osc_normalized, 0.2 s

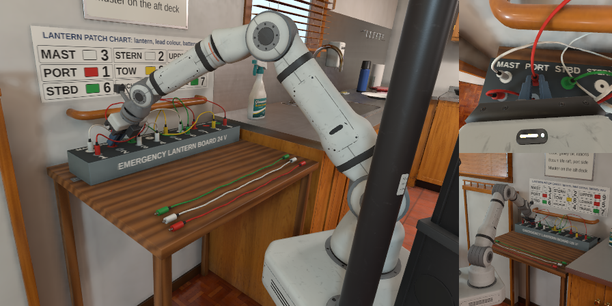R 596 523 89, 51 41 -75, 63 -78 0, 13. Base. Camera -376 521 392, 87 -35 -33, -35 -93 6

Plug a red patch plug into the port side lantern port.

[0.001, 0.001, 0.041, 0.000, 0.000, 0.000, 0.88, 0.000, 0.000, 0.000]
